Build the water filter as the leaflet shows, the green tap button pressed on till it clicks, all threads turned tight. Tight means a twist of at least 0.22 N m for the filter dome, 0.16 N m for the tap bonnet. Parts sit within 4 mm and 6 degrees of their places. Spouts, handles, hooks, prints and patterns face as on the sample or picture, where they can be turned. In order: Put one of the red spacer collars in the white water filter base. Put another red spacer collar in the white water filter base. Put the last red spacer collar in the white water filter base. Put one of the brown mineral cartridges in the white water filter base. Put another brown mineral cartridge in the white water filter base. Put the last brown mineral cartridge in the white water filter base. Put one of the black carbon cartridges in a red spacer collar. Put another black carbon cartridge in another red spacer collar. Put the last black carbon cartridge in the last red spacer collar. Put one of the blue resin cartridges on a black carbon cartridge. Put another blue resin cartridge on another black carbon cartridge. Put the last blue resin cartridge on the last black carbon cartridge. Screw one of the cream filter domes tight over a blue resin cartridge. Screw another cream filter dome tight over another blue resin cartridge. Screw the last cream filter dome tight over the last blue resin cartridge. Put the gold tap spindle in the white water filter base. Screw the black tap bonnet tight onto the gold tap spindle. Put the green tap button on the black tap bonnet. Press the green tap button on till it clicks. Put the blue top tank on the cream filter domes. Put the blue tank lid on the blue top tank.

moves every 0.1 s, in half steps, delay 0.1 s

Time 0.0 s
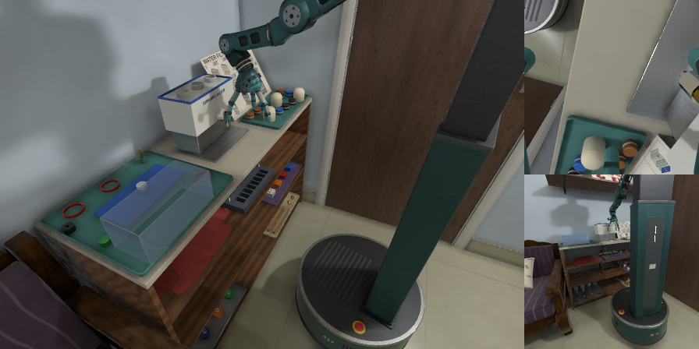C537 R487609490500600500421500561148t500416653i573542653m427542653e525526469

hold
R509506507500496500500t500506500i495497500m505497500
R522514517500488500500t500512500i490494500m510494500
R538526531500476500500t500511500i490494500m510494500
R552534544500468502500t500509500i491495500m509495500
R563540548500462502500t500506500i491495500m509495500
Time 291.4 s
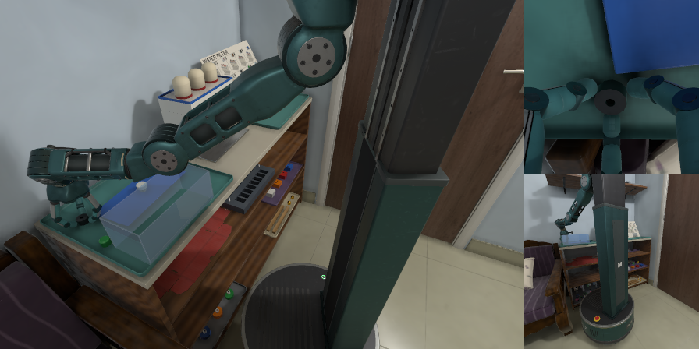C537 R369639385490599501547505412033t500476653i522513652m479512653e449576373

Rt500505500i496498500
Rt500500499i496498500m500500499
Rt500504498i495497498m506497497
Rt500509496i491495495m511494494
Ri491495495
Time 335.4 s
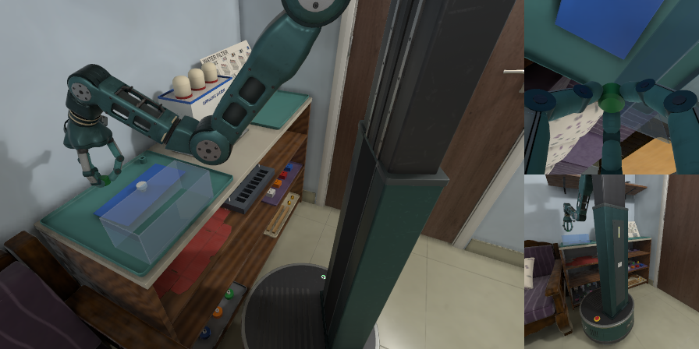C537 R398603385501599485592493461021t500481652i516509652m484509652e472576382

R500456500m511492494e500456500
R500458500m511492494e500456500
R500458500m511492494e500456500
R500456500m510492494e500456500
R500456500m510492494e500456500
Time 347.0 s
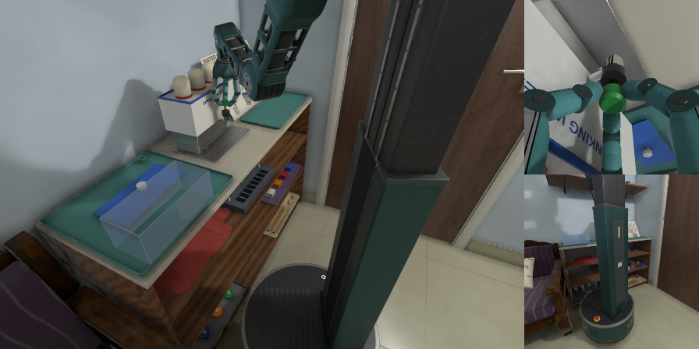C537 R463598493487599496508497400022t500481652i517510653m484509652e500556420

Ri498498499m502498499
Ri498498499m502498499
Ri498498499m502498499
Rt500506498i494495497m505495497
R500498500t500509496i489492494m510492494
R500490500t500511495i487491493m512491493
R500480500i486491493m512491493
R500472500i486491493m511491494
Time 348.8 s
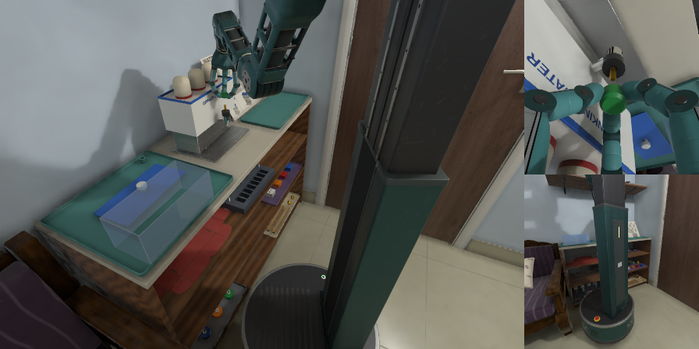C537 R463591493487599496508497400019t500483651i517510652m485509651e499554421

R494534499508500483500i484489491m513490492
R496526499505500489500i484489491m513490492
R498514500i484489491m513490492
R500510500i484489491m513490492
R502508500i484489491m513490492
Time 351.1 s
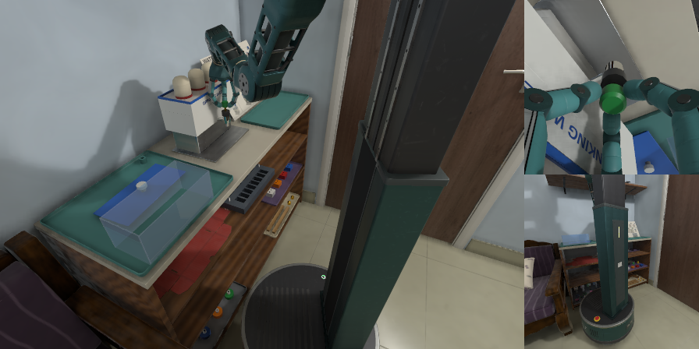C537 R463600493497600500508501400025t500480651i519511652m483510651e498555419

Rt500497501m497502501
hold
Rt500498501
R502500498500500498500m499501500
R502500498499500496500t500499500
R502502498499500494500t500499500
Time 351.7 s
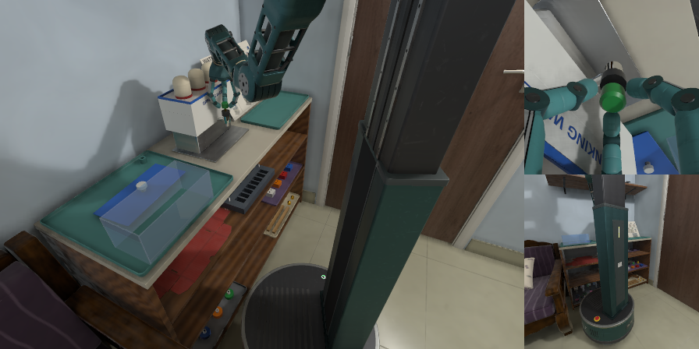C537 R463600493498600500508501400033t500476652i522513653m479512652e498555419

hold
R500500498
hold
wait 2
Rt500505500i495497500m504498500
hold
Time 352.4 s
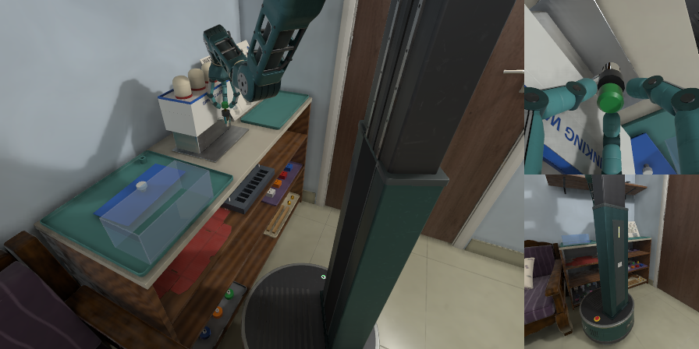C537 R463600492500600500508500400034t500475652i522513653m478512652e497555419

Rt500505500m504498500
Rt500505500i495497500m504498500
Rt500505500i495497500m504498500
Rt500507497i491495496m509495496
Rt500523487i472484479m528484480
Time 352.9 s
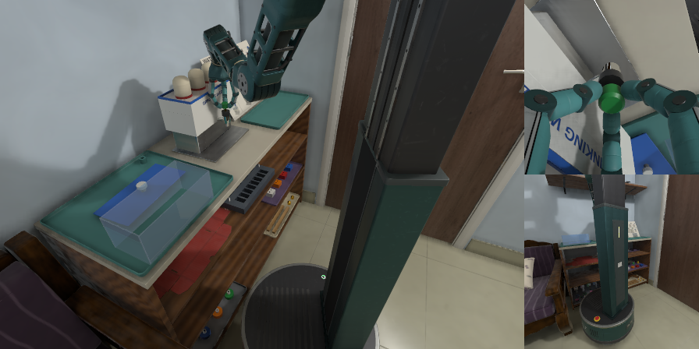C537 R463600492500600500508500400023t500481653i517510653m482510653e497555419

Rt500535474i458476459m542476460
Rt500538471i456475453m544474454
R500502500m543475456
R500506500t500536473
R500510500m543476457
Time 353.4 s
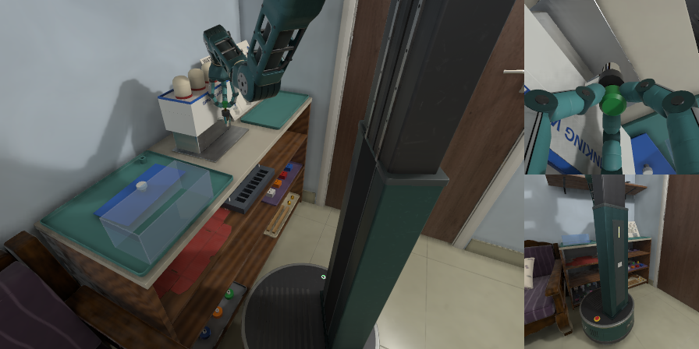C537 R463600492500600500508500400017t500484651i515509652m485509651e497555419

R500514500
R502520498
R502526498
R502532498
R499538496
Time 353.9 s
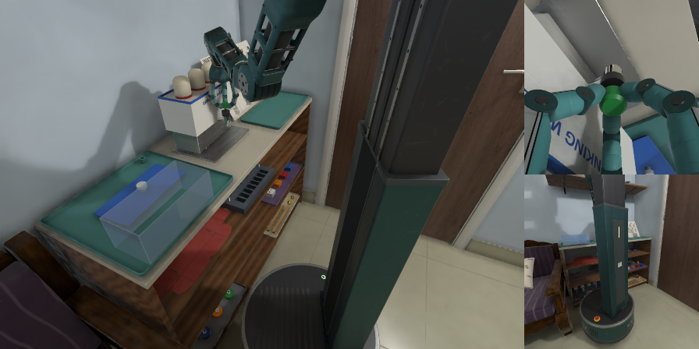C537 R463601493499600501508502400017t500485651i515509651m485509650e497555419

R499540496
R501542496
R501542496
R501542496
hold
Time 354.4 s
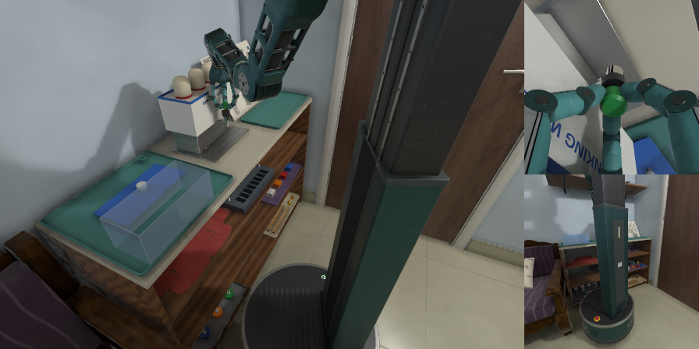C537 R463602493499600502508503400016t500485650i515509651m485508649e497555419

R501542496
Ri456475456m542476459
hold
R501536496
R501526496
R501516496
R501506496
R501500496
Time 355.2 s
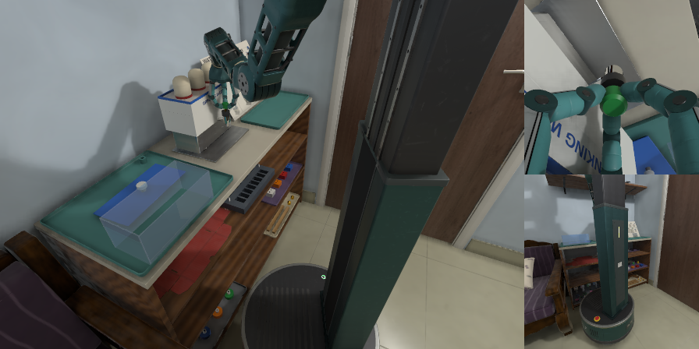C537 R463601493500600501508501400017t500485650i516509651m485508650e497555419

R501498496
R501498496
R500498498
hold
hold
hold
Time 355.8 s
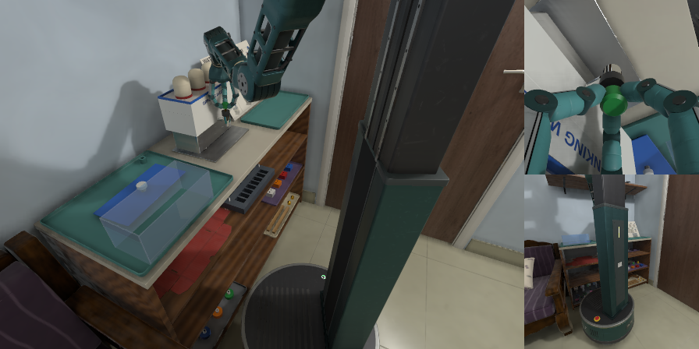C537 R463601493500600500508500400017t500485650i516509651m485508650e497555419

Rt500531478i459477462m538478465
R500498500t500526483i464479470m533481473
Rt500521488i470483478m528484481
Rt500516492i476486485m521488487
R500496500t500510496i484491492m514492493
R500494502t500505498i490494495m509495496
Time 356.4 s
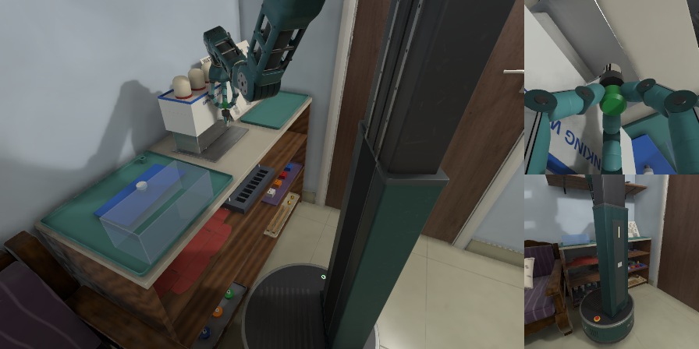C537 R463601493500600500508500400018t500484651i516509652m485509651e497555419

R500492502t500504498i492495496m507496497
R500490500t500503499i493496497m506496498
R500490500t500503499i494497498m505497498
R500490500t500502499i495497498m504497498
R500490500i495497498m504497498
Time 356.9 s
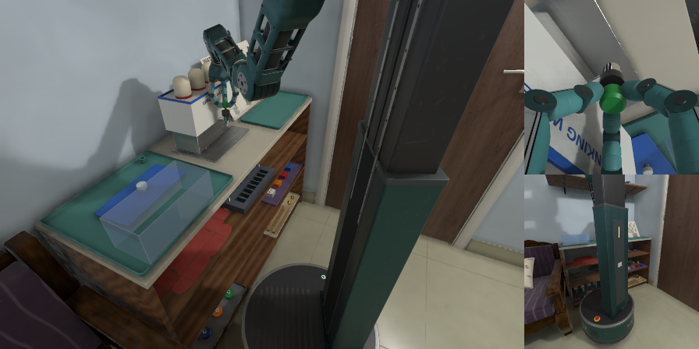C537 R463600493500600500508500400021t500482652i517510653m483510652e497555419

Rt500502499i496497498m504497498
Rm503497498
hold
Rt500501499i497498498m503498498
Rt500501500i499499500m501499500
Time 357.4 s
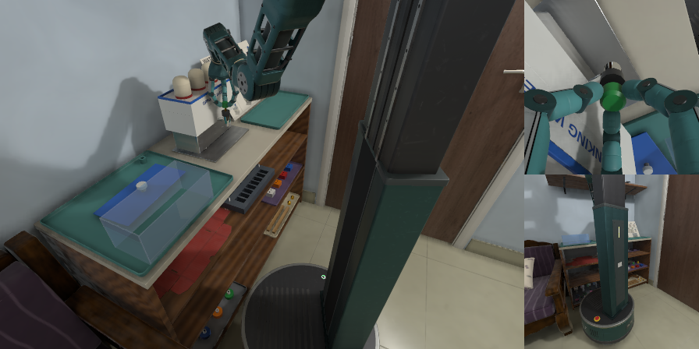C537 R463599493500600500508500400023t500482652i518510653m483510652e497555419

Rt500499500i501500500m499500500
Rt500499500i501501500
Rt500498500i502501500m498501500
Rt500497500i502501500m498501500
Rt500494500i505503499m495503500
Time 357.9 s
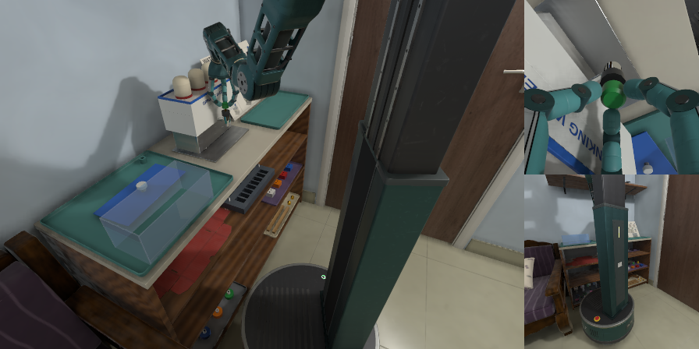C537 R463598493500600500508500400026t500480652i520511654m481511653e497555419

Ri504502499m496502500
Ri502501499
hold
R502498500
R500482500
R499464496
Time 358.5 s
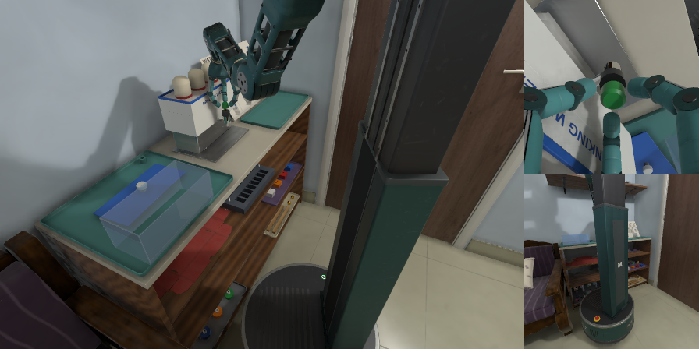C537 R463598493500600500508500400036t500474652i523513653m477513653e497555419

R495446478
R492444453
R486466423
R479494402500498498500
R472512393
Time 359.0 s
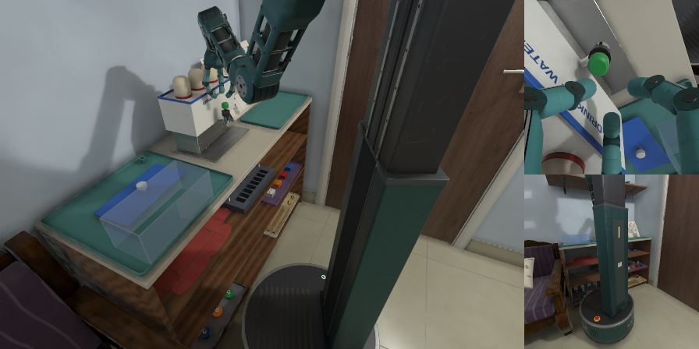C537 R462587484500600501508501400036t500474652i523513653m477513653e496557415

R466516395
R461518398498500500500
R459518398
R459518398
R459516398498502500500
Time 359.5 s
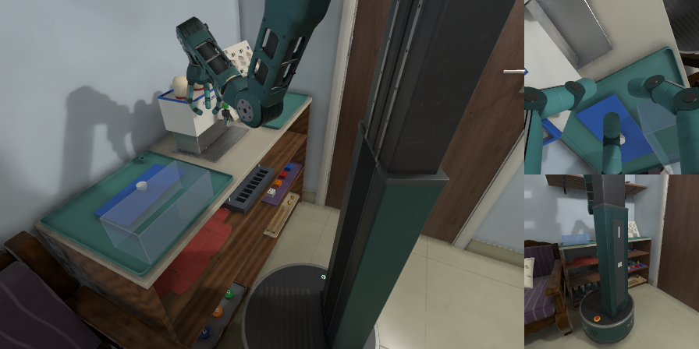C537 R453591457500600501509501400036t500474652i523513653m477513653e497563399

R459516398
R459518398
R461520398
R461518398
R461518398
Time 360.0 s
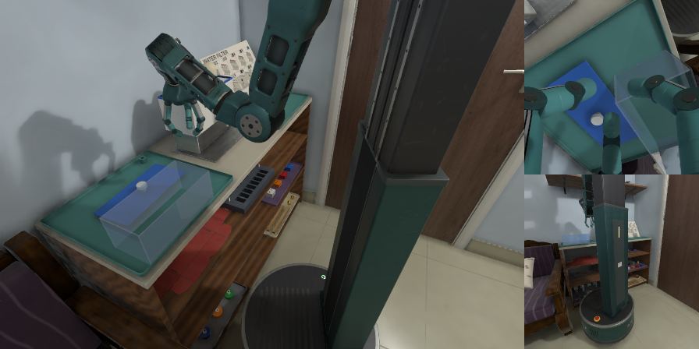C537 R442596430500600500508500400036t500474652i523513653m477513653e498566388

R459520398
R459520398500502500500
R461518400
R461518404
R464520412
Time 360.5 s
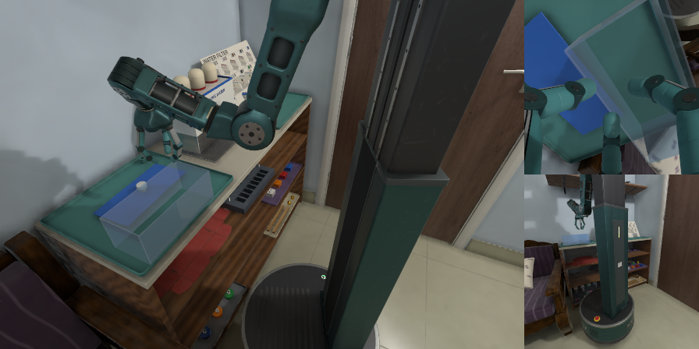C537 R431601403500600501507501400036t500474652i523513653m477513653e494565380

R474524437
R485524462
R494516485
R499504496498500500500
R500500502
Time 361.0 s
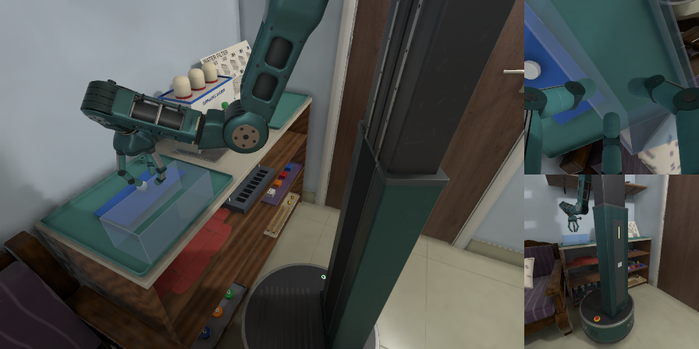C537 R425606388500600501507501400036t500474652i523513653m477513653e491564376

hold
Rt500499501
Rt500487504i511506503m489506503
Rt500459503i535520503m465520503
Rt500435493i558533493m443533493
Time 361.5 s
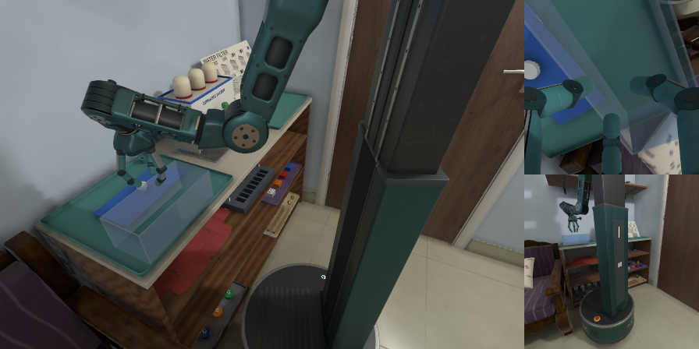C537 R425606389500600500507500400049t500466655i528516654m472516655e490564376

Rt500436481i559534482m441534482
Rt500457480i541524481m459524481
hold
hold
Rt500493495
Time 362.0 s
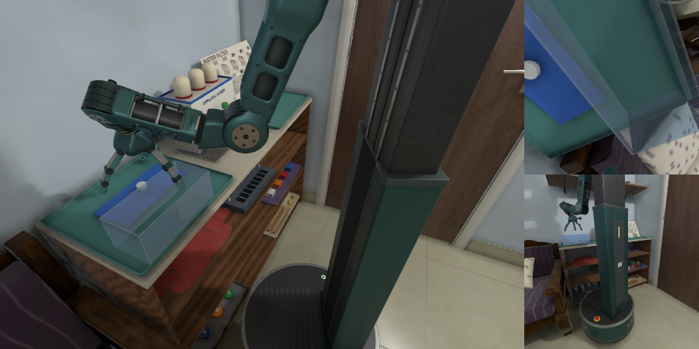C537 R425606389500600500507500400148t500399641i593554639m407554639e491564376

Rt500494495
Rt500499498
hold
hold
R500506498
R499512496
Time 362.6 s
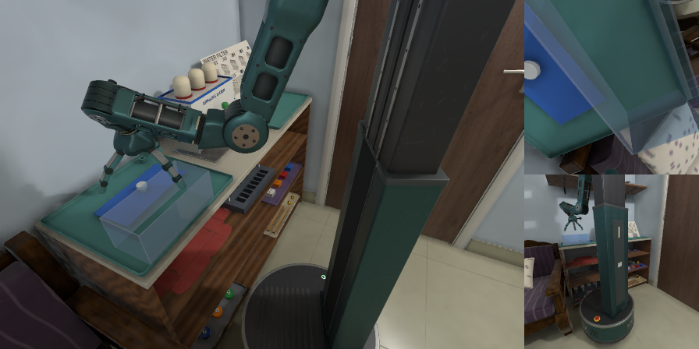C537 R425606389500600500507500400148t500392636i595555638m406555638e491564376

R499514496
R500516498
R502520498
R502526500
R500532500
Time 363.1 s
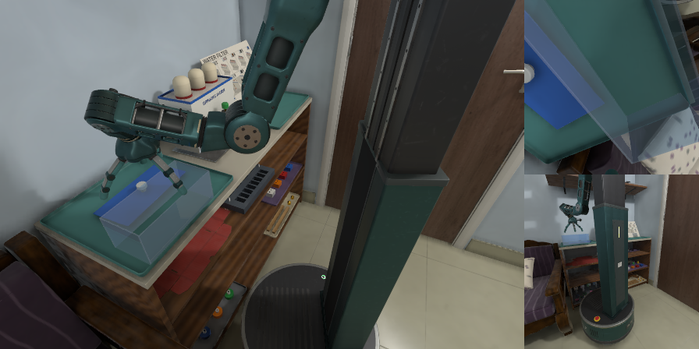C537 R425611388500600500507500400148t500392636i595555638m405555638e491564376

R500540500
R500536500
R500528500
R500516500
R500506500
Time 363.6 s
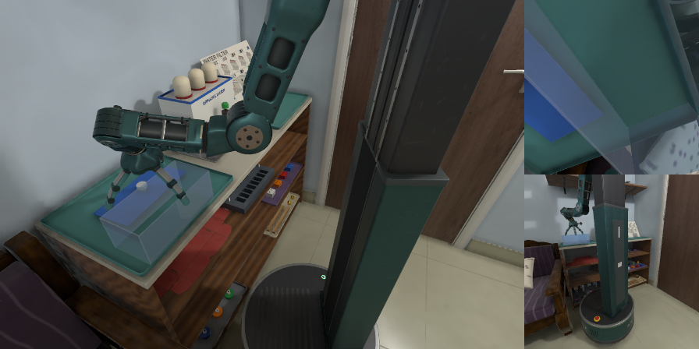C537 R426619388500600500507500400148t500392635i595555638m405555638e492564376

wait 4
R498498500
hold
hold
hold
Rt500506505i495497502m505497502
hold
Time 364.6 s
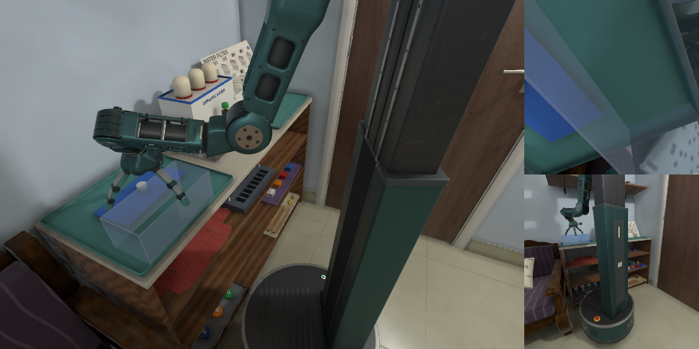C537 R425619388500600500507500400148t500392635i595555638m405555638e492564376

Ri496498502
Rt500504503i495497503m504497503
Rt500504503i495497504m505497504
Rt500504503
Rt500504503i496498504m504498504
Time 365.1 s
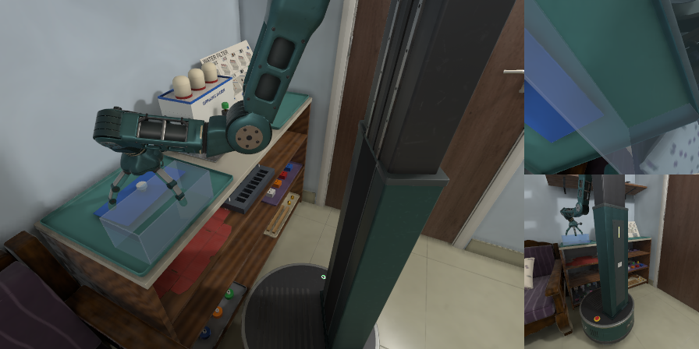C537 R425619388500600500507500400148t500399642i587550642m413550642e492564376

Ri496498503m504498503
Rt500504503i500500499m500500499
Rt500504503i500500499m499500499
Rt500505503
Rt500505504i501500500
Rt500505503
Rt500505503i501500500
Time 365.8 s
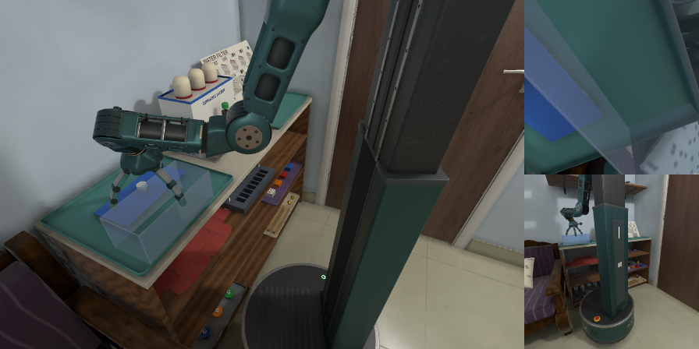C537 R425619388500600500507500400148t500404646i586549643m415549644e492564376

Rt500506503
Rt500503501i494496504m505497503
Rt500507502i489493506m511494505
Rt500511504i484491508m515491507
R500498500m511493505
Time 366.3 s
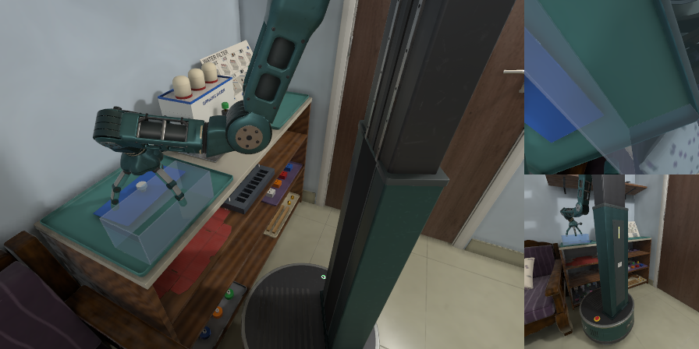C537 R425619388500600500507500400148t500408648i585549643m418547645e492564376

R500496500
R500488500t500509503m508496504
R500478500
R500468500i486491507
R500462500
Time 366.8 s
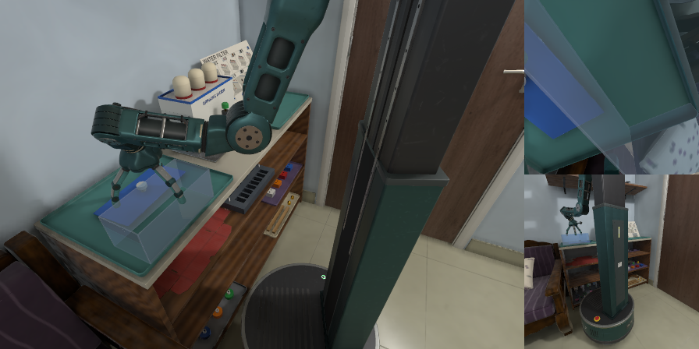C537 R425616388500600500507500400148t500411649i585549644m422545647e492564376

R500466500
R500476500i486490507m505497502
R500486500i486490507
Rt501508502i486490507
Rt501508503i486489508
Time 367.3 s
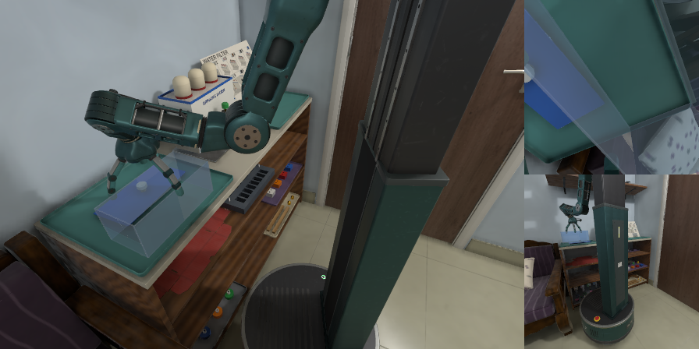C537 R425610388500600500507500400148t500412649i585549643m422545647e491564376

Rt501508503i485489508m505498502
Rt501507503i485489508m505498502
Rt501508503i485489508m505498502
R500496502t502508503i485489508m505499502
R502484512t502508503i485488508m505499502
R503466526504500499500t502508503i485488508m505499502
R504442546508500499500t502508503i485488508m505499502
R504426562510500501500t502508502i485488508m504500501
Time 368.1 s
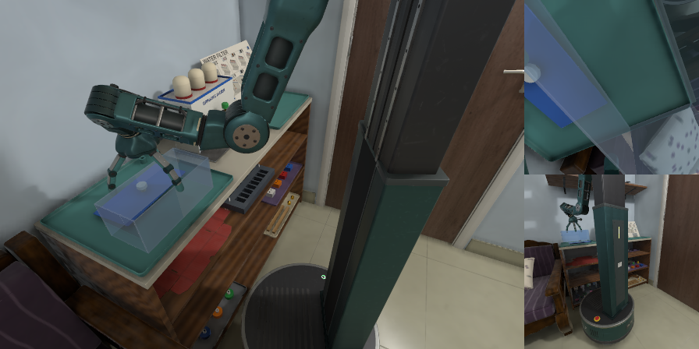C537 R425607391500600501507501400148t500412649i585549643m422545647e491564376

R503416570510500501500t502508502i485488508m504500501
R505412572510500499500t502508502i485487508m504500501
R505410574512500498500t502508503i484487508m504500501
R506414576512500498500t502508503i484487508m504500501
R508416576510500499500t502508503i484487508m504501501
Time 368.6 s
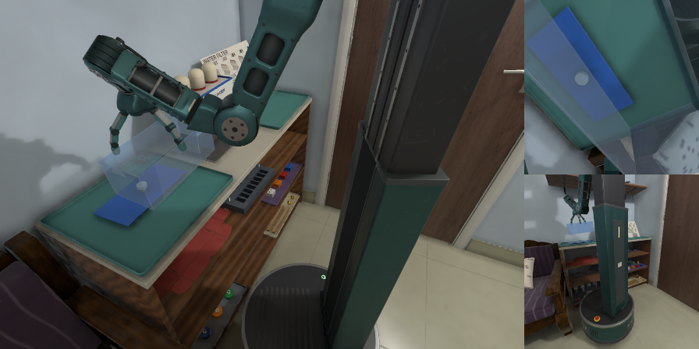C537 R427586409500599510507510401148t500412649i585549643m422545647e486562381

R508416578510502499500t502508503i485487508m503501501
R508418582510504499500t502508503i485487508m503501501
R509422586508504499500t502508503i484487508m503501501
R509428588506504499500t502508503i484487508m503501501
R510434592504504499500t502508503i484487508m503501501
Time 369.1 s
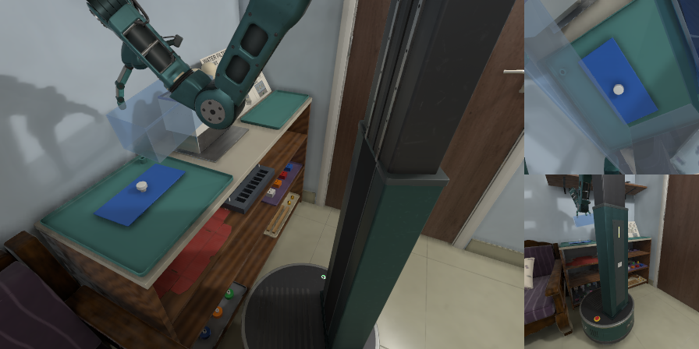C537 R429565430501598518505518402148t500412649i585549643m421545647e476556390

R508440596504504499500t502508503i484487509m503501501
R509444600502504500500t502508503i484487509m503501501
R509452604t502508503i484487509m503501501
R508460608502500500500t502508503i484486509m503502501
R508468610502498498500t502508503i484486509m503502501
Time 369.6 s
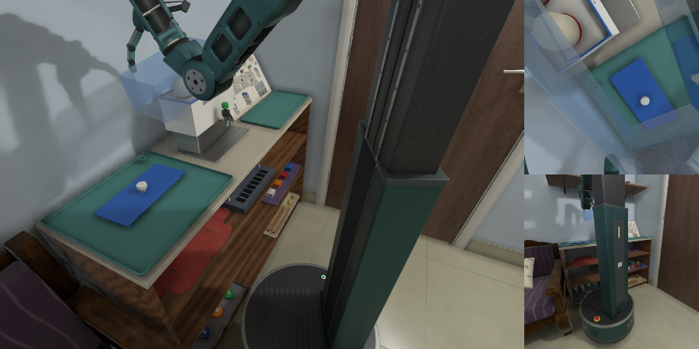C537 R431550456502598520502520402148t500412649i585549643m421546647e469546406

R508474610502496498500t502508503i484486509m503502501
R506482610500494500500t502508503i484486509m503502501
R504492612498492500500t502508503i484486509m503502501
R502508613494492501500t502508503i484486509m503502501
R498526607488492500500t502508503i484486509m503502501
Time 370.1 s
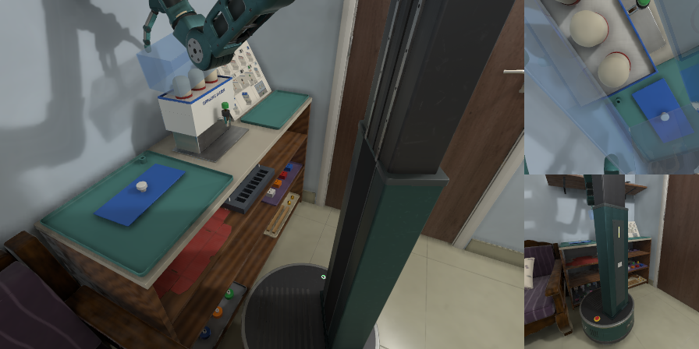C537 R433545485502598519507519402148t500412649i585549644m421546647e470535424

R491550590480494501500t502508503i484486509m503502501
R487564570476496503500t502508503i484485509m503502501
R489562542480498505500t502508503i484485509m503502501
R492548519488498504500t502508503i484485509m503502501
R496528502t502508503i484485509m503502501
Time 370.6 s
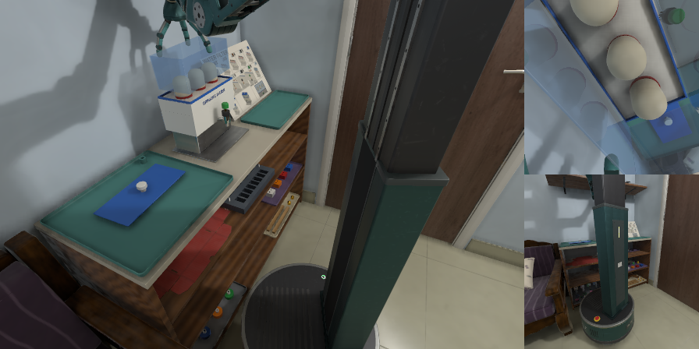C537 R432557507501600502511502401148t500412650i585549644m421546647e472520438

Rt502508503i484485509m503501501
Rt502508502i484485508m503501500
Rt502508502i484485508m503501500
Rt502508503i484485509m503502501
Rt502508503i484485509m503502501
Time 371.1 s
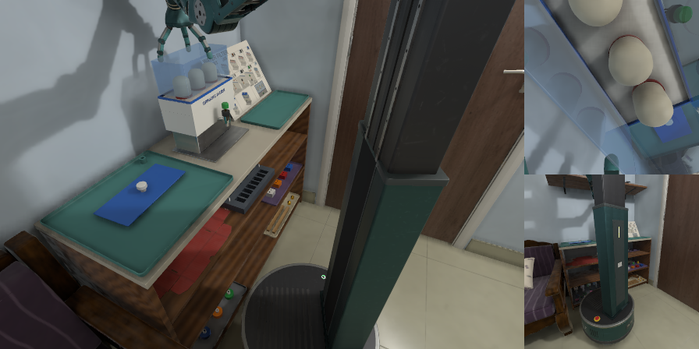C537 R431561507500600500512500401148t500412649i585549644m421546647e473520439

R500500500t502508503i484485509m503501501
R502504500500502500500t502508503i484485509m504501501
R502506500t502508503i484485509m503501501
R502506498t502508503i484485509m503502501
R502506498t502508503i484485509m503502501
